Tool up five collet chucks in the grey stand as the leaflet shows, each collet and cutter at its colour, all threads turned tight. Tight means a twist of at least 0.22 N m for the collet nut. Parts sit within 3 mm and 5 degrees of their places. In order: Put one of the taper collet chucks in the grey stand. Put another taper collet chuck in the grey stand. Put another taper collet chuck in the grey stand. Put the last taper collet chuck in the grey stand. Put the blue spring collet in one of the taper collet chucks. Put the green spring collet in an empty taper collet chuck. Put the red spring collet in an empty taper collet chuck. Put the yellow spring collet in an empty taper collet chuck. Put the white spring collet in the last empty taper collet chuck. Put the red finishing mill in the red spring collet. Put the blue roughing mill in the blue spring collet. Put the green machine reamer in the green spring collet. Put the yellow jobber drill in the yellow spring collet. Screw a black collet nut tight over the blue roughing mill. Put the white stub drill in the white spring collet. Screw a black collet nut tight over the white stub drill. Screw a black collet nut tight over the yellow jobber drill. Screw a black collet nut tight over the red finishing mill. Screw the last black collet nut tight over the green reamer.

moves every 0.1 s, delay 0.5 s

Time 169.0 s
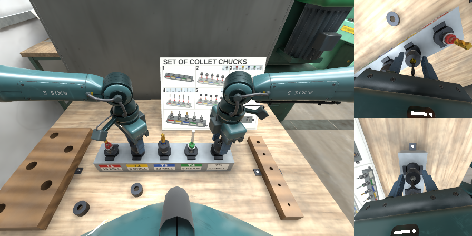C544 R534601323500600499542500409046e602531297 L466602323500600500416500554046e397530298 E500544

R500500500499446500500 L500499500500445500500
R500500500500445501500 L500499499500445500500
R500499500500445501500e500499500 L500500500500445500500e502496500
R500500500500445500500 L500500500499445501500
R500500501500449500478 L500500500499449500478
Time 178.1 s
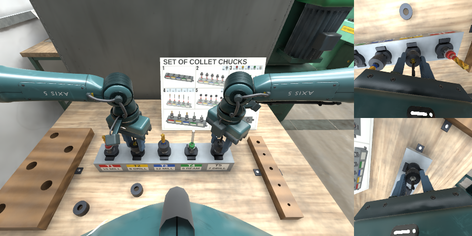C544 R534601323499600499542500409035e602531297 L466602323499600500415499553035e397531298 E500544

R500500500500554500500 L500500500500554499500
R500500500500554499500 L500501500500555500500e500499500
R500500500500555499500 L500501500500555500500
R500500500500555500500e499496500 L500500500500555500500
R500500500500555500500 L500500500499554500500
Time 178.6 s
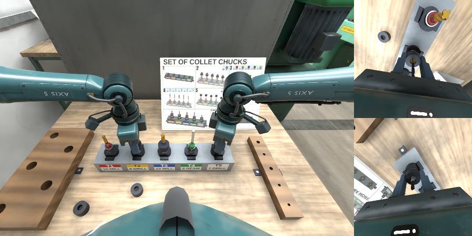C544 R534602323500600500444499417035e602530297 L466602323500600500502500600035e397532298 E500544

R500500500499554499500 L500500500499554500500
R500500500499554500500 L500500500500555500500e500500500
R500500500500555500500e499497500 L500500500500555500500
R500500500500555499500 L500500500500554500500
R500500500500555499500 L500500500500555500500
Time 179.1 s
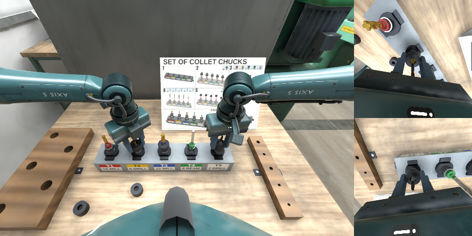C544 R534602323500600500400500506035e602529297 L466602323500600501587500550035e397532298 E500544

R500500500500555500500e498495500 L500500500500555500500
R500500500500550500511 L500500500500551500511
R500500500500531500500 L500500500500531500500
R500500500500511500500 L500500500500511500500
hold
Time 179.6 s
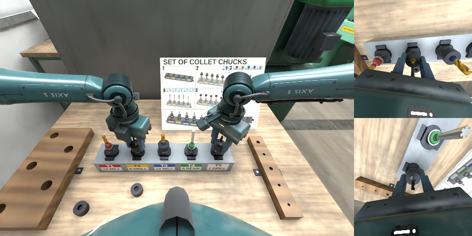C544 R534602323500600499454501589035e601528297 L466602323500600500587500451035e397533298 E500544

hold
hold
R500500500500477500500 L500500501500477500500e500496500
R500500500500455500500 L500500501500455500500
R501500500500448500500 L500500500500447500500
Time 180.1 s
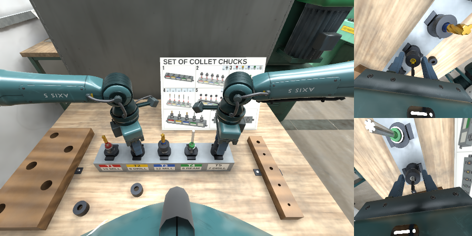C544 R534602323500600499511501599046e601526297 L466602323500600500545500411046e396533298 E500544

R501500500500447500500 L500501499499447500500
R500500500500447500500 L500500500500447500500e501497500
R499500500499447500500 L500500500500447501500
R500500500499447500500e500499500 L501500500500447500500
R500500500500447501500 L500500500500447500500
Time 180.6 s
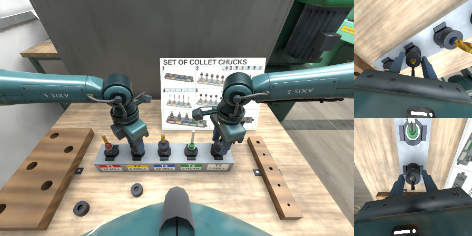C544 R534602323500600500450500587046e601528297 L466603323500600500589500455046e397533298 E500544

R500500500500446501500 L499500500500446500500
R500500500500446500500 L500500500500446500500e501496500
R500500500500447500500 L500500500500447500500
R499500500500447501500 L500499500500447500500
R500500500500447501500e500501500 L500500500500447500500
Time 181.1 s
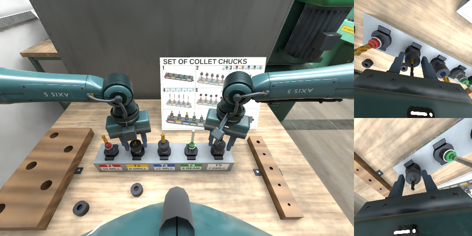C544 R534601323500600499401500514046e602528297 L466602323500600500591500542046e397532298 E500544

R500500500500446500500 L500500500500447500500
R500500500500446500500 L500500500500446500500
R500501500500451500478 L500500500500450500479
R500500500500470500500 L500500500500470500500
R500500500500491500500 L500500500500491500500
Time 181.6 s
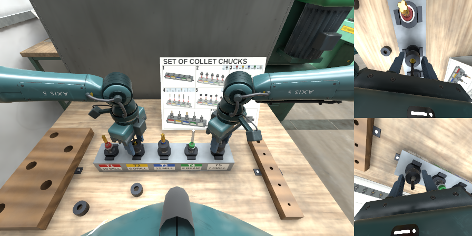C544 R534602323500600499435499424046e602530297 L466602323500600500513500599046e397531298 E500544

R500500500500503500500 L500500500500503500500
R500500500499510500500 L500500500500510500500e501496500
R500500500499526500500e499496500 L500500500500526500500
R500500500500542500500 L500500500500543500500
R500500500500550500500 L500500500500552500500
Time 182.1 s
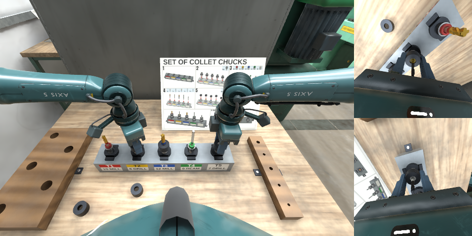C544 R534602323500600500497500400035e602531297 L466603323500600500448500586035e397532298 E500544

R500500500500552500500 L500500500500553500500
R500500500500552500500e499496500 L500500500500553500500e500500500
R500500500500552499500 L500500501500553500500
R500500500500551499500 L500500501500552500500
R500500500500551500500 L500500501500552500500
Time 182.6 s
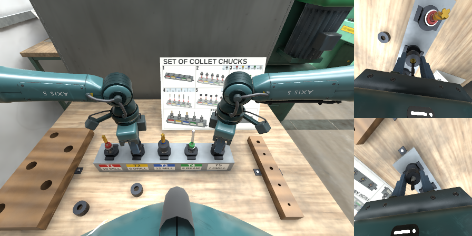C544 R534601323500600499444499417035e602530297 L466602323500600500504500600035e397531298 E500544

R500500500500552500500 L500500501500553499500e500500500
R500500500500552499500 L500500501500553499500
R500500500500551499500e497496501 L500500501500552500500
R501500500500548499500 L500500501500549500500
R501500500500530500500 L500500501500531499500
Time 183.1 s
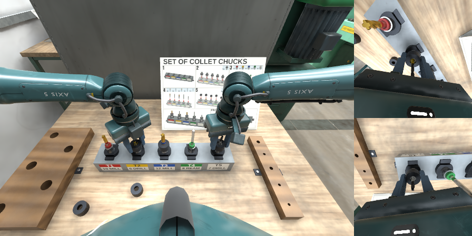C544 R534602323499600499400499501035e602529297 L466602323500600500586500551035e397532298 E500544

R501500500500512500500 L500500501501512499500
Le501496500
L500500500500502500500
hold
L500500500500502500513
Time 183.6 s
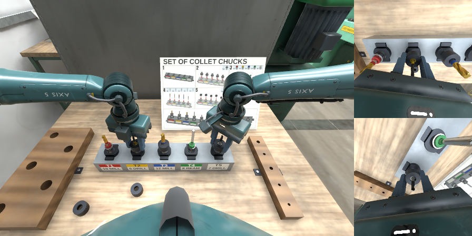C544 R534602323499600500433500574035e602528297 L466602323500600500595500470035e397533298 E500544

hold
hold
hold
L500499500500500500508
L500492500
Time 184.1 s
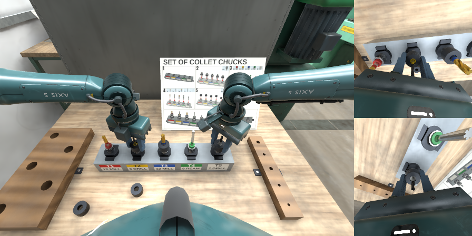C544 R534602323499600500434500575035e602528297 L466603323500600500595500468037e397532298 E500544

L499484498500498500500
L493481491499490498500
L485483483498481496500
R500500500 L477492475496472495500
L473502470495466494500
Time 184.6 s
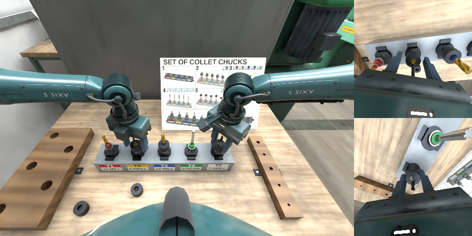C544 R534602323499600500434500575035e602528297 L466601323500600500594500467056e397532298 E500544

L471509468494463494500
L470512468492462494500
L470513467491463495500
L471513467490464495500
L471513467489464495500
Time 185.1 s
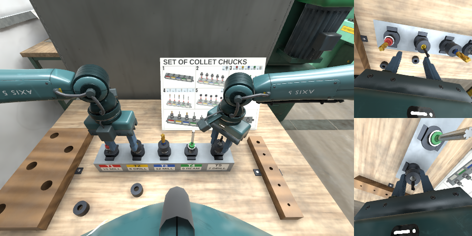C544 R534602323499600500434500575035e602528297 L457596313508600497599492507056e383532286 E500544

L471515468488464496500
L473521471488467497500
L477525475490472497500
L485524483493483499500
L493521492496492500500
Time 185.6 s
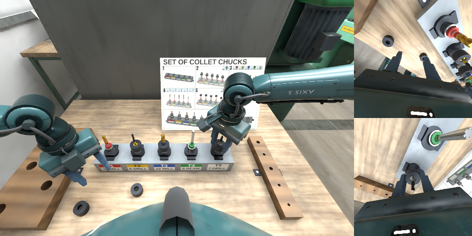C544 R534602323499600500434500575035e602528297 L440603295524597492569489571056e367539256 E500544

L498514498
L499508500
hold
L500502500
hold
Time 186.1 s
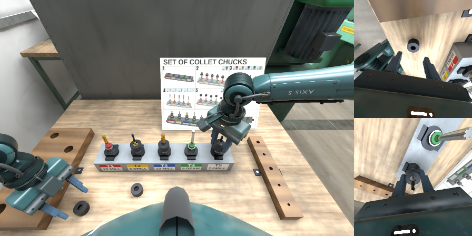C544 R534602323499600500434500576035e602528297 L430615284532594488533501595056e364542237 E500544

hold
hold
L501507500
L501514500
L500516500
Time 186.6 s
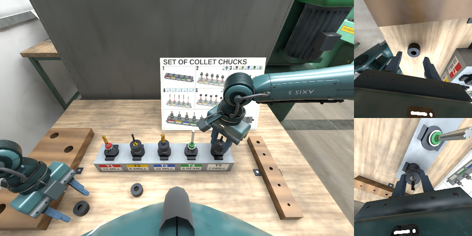C544 R534602323499600500435500576035e602528297 L430617284532594488532501595056e364542237 E500544

L500514500
L500508500
hold
hold
L500500500500500500468
hold
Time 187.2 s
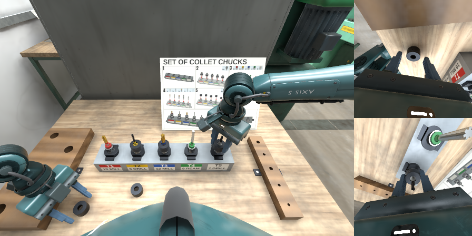C544 R534602323499600500435500576035e602528297 L430623284532594488533501595056e364543241 E500544

hold
hold
hold
hold
hold
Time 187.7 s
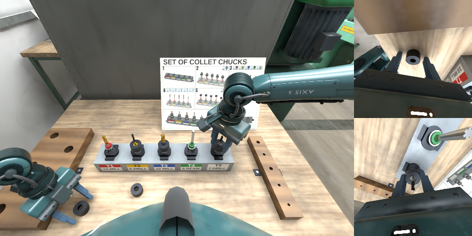C544 R534602323499600500435500576035e602528297 L430624284532594488533501595042e364543241 E500544

hold
R500500500499501499513 L500491501
L500480501
R500500500500500500500 L500465500
L499453501500499500500
L498448503499495501500e501501486
R500498500500500500508 L496449507498489503500e501502494
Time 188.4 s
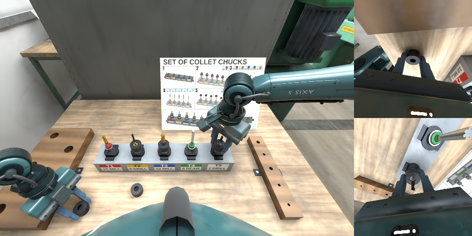C544 R534602323499600500435500576035e602528297 L430624284532594488533501595035e364542240 E500544

R500491500 L492458513496478506500e501499503
R500482500 L488468519495468508500e500496509
R500469501 L486476523495463509500e500496513
R500457501 L486481523496461509500
R498455499500499499500 L485483523497461508500
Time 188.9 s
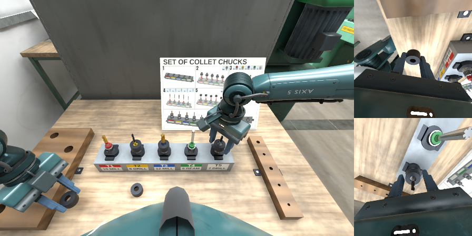C544 R534601323499600499435500576053e602528297 L430600285531594490527502596035e364541233 E500544

R494460498500496499500 L485483523498461507500
R481474493500486500500 L485482523499461506500
R468489487499475500500 L486482523500461505500
R459503483499468500500e469495518 L485483522501460505500
R456512482500465501500 L485484522502461504500
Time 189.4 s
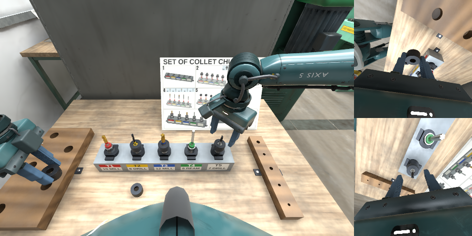C544 R534586323499600500435500576056e602520294 L423585295520598499464509593035e364540239 E500544

R455516481500464501500 L488487520503465503500
R455517482500464500500 L490492516503472502500
R455517482500464500500 L493500510502482501500
R455517481500464501500 L497505504501492500500
R455517481500464501500 L499504501501497500500
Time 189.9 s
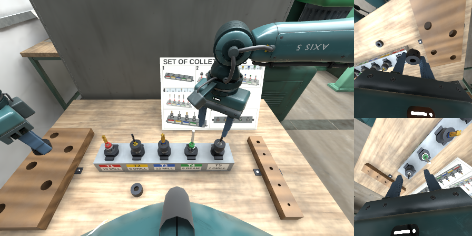C544 R519578317500600499410501543056e589517301 L415576308508599508410503543035e365537246 E500544

R455517482500465501500
R456518482500465501500
R457520483500466501500
R462526484500469501500
R469532487500474501500
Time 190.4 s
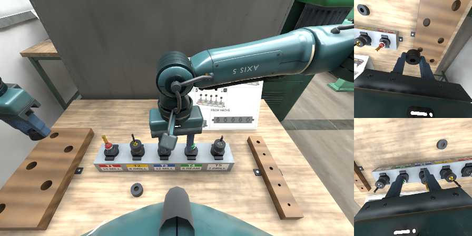C544 R494587306500600499403500476056e565523310 L411574314501599514400500508035e365537248 E500544

R482535492500485500500
R493535497500494500500
R499530500
R500523500
R501514500
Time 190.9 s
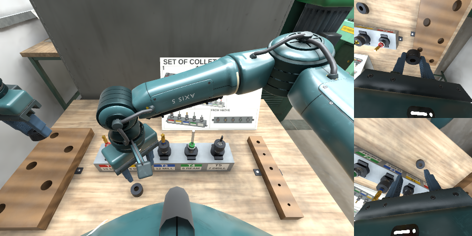C544 R471599297500600499436499423056e542532311 L411575314501599514400500507035e365537248 E500544

R500508500 L500500500
hold
R500501500
hold
hold
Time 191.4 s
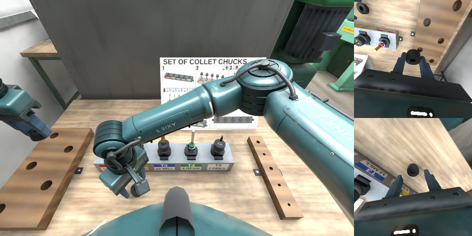C544 R467615296500600499443499418056e538540310 L411575314501599514400500507035e365537248 E500544

R500508500
R500515500
R500517500
R500514500
R500508500
hold
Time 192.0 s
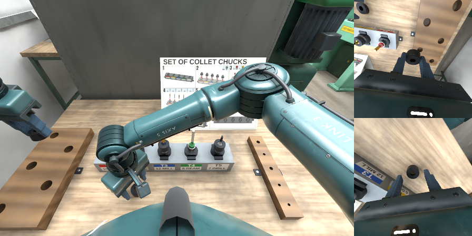C544 R467617296500600499443499418056e538542310 L411575314501599514400500507035e365537248 E500544

hold
R500500500500500500468
hold
hold
hold
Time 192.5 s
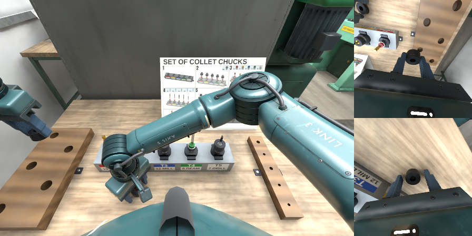C544 R467624296500600499443499418056e537545310 L411575314501599514400500507035e365537248 E500544

hold
hold
hold
hold
R500491500
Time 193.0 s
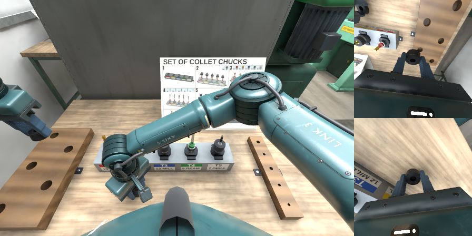C544 R467624296500600499443499418035e537545310 L411575314501599514400500507035e365537248 E500544

R500479500
R500465500
R501454501500499500500
R507451505500493500500
R514454509500485500500
R525461515500474500500
R534468521500465500500
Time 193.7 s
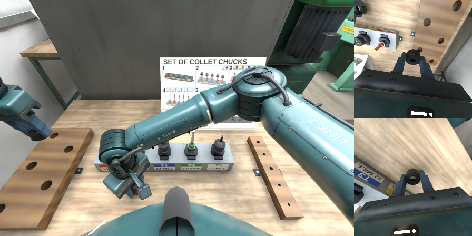C544 R467615296500600499443499418035e538540310 L411575314501599514400500507035e365537248 E500544

R540474525499460500500
R541478525499457499500
R541479525500456499500
R541479525500457500500
R542480526500457500500
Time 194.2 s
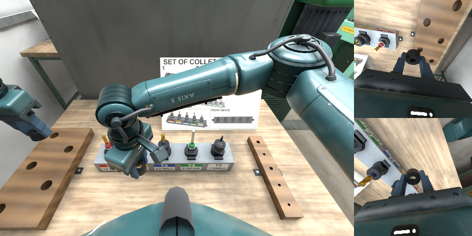C544 R478592302499600499477499403035e552529312 L411575314502599514400501507035e365537248 E500544

R540483524500458500500
R531490519500466500500
R522497514500476500500
R512502508500487499500
R503505502
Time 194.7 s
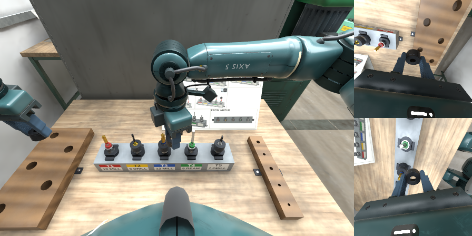C544 R501580316499600499555500417035e576527309 L411575314502599514400500507035e365537248 E500544

R500504500
R500502500
hold
hold
hold
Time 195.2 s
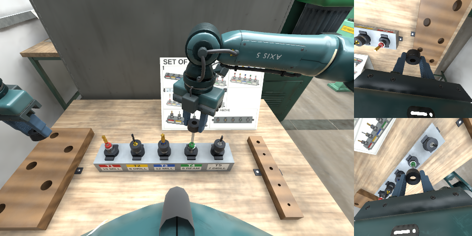C544 R511579323500600499582500443035e584528306 L411575314501599514400500507035e365537248 E500544

R499503500501500500500 L506497502501500500500
R499508500 L515495504502500500500
R500513499 L528498508505500500500
R501517500 L539503512507500500500
R501519500 L545507514508500499500
R500520500 L546510514509500499500
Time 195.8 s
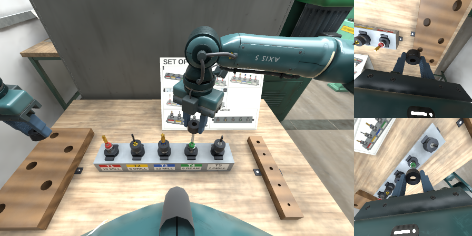C544 R511579323500600499582500443035e585529306 L411575314501599514400500507035e365537249 E500544

R500522499 L542513512508499499500
R500525499 L536515510507499499500e513497529
R500523500 L524515507505500499500
R500518500 L513513503
R500512500 L505509501
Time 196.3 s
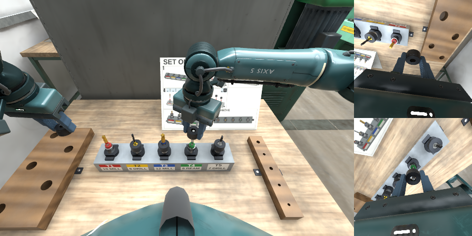C544 R511588323500600500582500443035e585534307 L430576320502597525400500507035e370534264 E500544

R500507500 L501505500
R500504500 L500503500
R500502500
hold
hold
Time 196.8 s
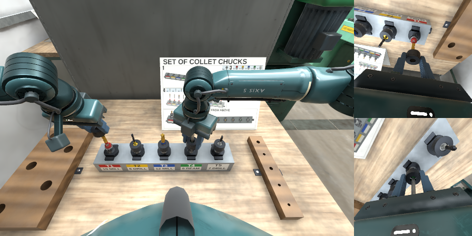C544 R511600323500600500582500443035e585539307 L444584323502594534400500506035e374535273 E500544

R500502500500522500500 L499504500
R500502500500545500500e500498500 L499508500
R500502500500553500500 L500513500
R500502500500554500500 L500516501
R500502500500555500500 L500519500
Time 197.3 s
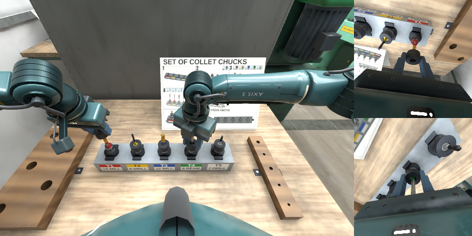C544 R511601323500600500582500443035e584540307 L444584324502594534400500506035e374535274 E500544

R500502500500555500500 L500520500
R500502500500554500500 L500520500
R500502500501554500500e501499500 L500518500
R500502500501554500500 L500513500
R500502501500550500500 L500508500
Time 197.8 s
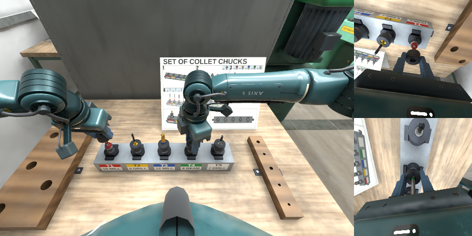C544 R511600323500600500513500401035e584539307 L444591324502594534400500506035e374538274 E500544

R500502501500532500500
hold
hold
hold
R500502500501523500500 L500503500500500501513
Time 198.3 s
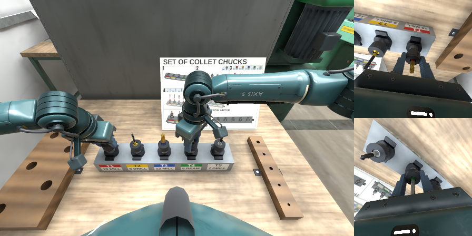C544 R511601323500600499423499436035e584540307 L444600324502594534400500506035e374541274 E500544

R500502500501546500500e500497499
R500502501500554500500
R500502500500554500500 L500500500499500500500
R500502500500555500500 L500500500497500500500
R500502500500555500500 L500500500494500500500
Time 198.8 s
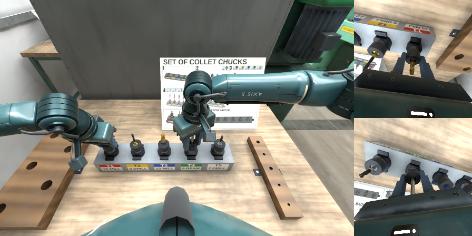C544 R511601323500600499411499454035e585540307 L444600324503594534400500506035e374541274 E500544

R500502500500555500500 L499501500489500501500
R500502500500555500500 L499501499484500501500
R500502500500555500500e499499501 L500500499483500501500
R500502500500551500511 L501499499485500501500
R500502500500532500500 L501500500489500501500
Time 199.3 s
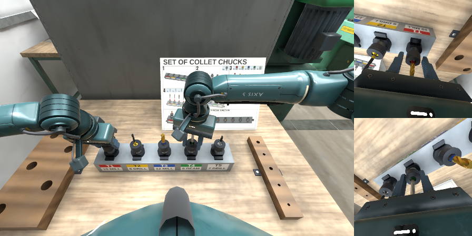C544 R511601323499600500414500551035e585540307 L444601324502595531400500506048e375541275 E500544

L500500500493500501476
hold
L500500500499501500500e500497501
L500501500500502500500e499497500
L500501500500503500500e500499500
